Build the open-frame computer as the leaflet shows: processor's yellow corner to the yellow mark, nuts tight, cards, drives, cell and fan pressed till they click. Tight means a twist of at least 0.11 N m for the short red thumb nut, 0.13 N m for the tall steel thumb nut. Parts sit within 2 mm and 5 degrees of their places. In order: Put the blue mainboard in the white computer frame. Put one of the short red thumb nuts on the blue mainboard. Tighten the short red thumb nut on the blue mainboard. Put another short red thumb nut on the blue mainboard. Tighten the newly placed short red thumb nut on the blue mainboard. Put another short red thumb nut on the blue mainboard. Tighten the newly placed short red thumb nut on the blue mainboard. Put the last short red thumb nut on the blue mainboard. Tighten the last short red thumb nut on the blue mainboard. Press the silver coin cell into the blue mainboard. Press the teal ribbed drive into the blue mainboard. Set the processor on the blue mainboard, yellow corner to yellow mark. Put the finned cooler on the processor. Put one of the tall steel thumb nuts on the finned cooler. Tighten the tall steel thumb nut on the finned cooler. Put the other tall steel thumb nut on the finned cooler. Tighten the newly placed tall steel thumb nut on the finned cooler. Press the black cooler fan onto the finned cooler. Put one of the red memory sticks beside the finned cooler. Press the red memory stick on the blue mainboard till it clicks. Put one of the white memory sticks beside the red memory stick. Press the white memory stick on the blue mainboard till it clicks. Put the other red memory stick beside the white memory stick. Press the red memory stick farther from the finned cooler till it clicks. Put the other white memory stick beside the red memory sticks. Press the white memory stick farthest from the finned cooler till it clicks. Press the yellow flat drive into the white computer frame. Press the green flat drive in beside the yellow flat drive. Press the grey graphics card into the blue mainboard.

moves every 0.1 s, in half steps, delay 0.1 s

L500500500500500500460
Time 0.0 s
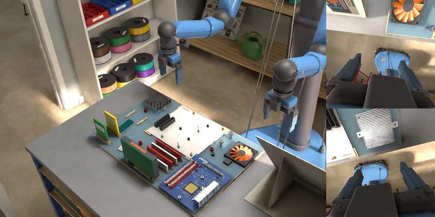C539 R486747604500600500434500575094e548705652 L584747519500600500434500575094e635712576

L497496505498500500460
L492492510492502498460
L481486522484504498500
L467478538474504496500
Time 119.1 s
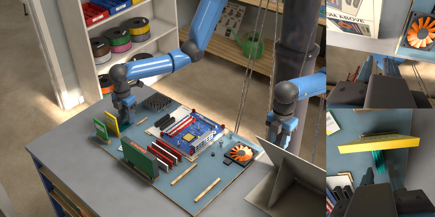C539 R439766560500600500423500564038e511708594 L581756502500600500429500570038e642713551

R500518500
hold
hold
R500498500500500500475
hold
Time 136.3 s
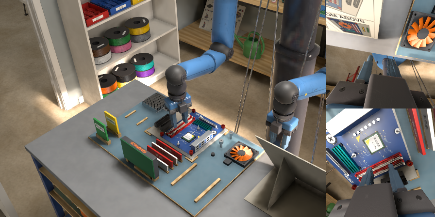C539 R492759545500600500409500460039e541716605 L581756502500600500429500570038e642713551

R454490586500566500540
R454494586502566500533
R454498586502566500500
R454504586502566500500
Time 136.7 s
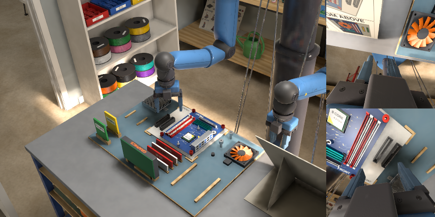C539 R482756564500600500400500509090e544717610 L581756502500600500429500570038e642713551

R455508584502566500500
R457510581502562500500
R462512571502554500500
R470510551502540500500
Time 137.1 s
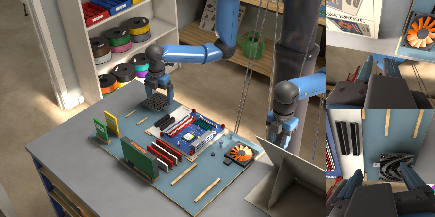C539 R473758582501600500417501555094e545717611 L581756502500600500429500570038e642713551

R481504531500524502500
R491502512500510502500
hold
R500500500502500500500
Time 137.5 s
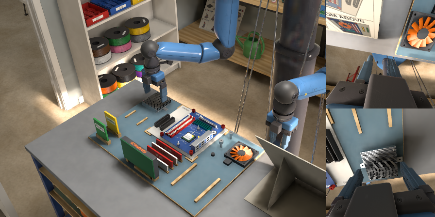C539 R468759590500600499430501571094e544717611 L581756502500600500429500570038e642713551

hold
R500502500
R500514500
R500526500
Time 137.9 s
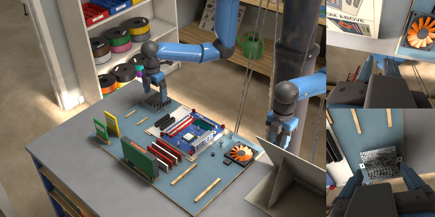C539 R468759590500600500430500571094e544717611 L581756502500600500429500570038e642713551

R500530500
R500530500
R500518500
hold
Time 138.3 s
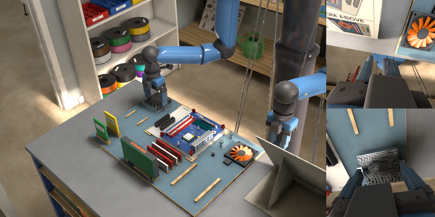C539 R468766590500600500430500571094e545717611 L581756502500600500429500570038e642713551

hold
R500500502500498500486
hold
hold
hold
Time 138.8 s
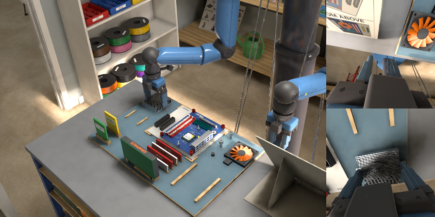C539 R468767590500600500429500571092e545717611 L581756502500600500429500570038e642713551

hold
hold
R504488491500508500500
R511476478500516500500
R524464458500530500500
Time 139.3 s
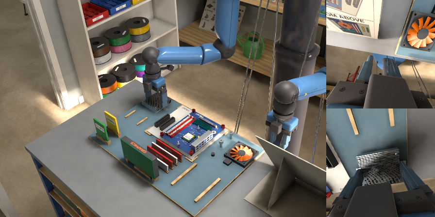C539 R469765589500600500432500574092e545717611 L581756502500600500429500570038e642713551

R536458438500546500500
R544464422500558500500
R548478412500564500500
R551486409498566500500
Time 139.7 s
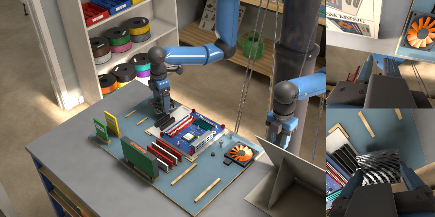C539 R477758574499600501464499593092e545717611 L581756502500600500429500570038e642713551

R551488409498566500500
R549488410498566500500
R549488409498568498500
R551488409498568498500
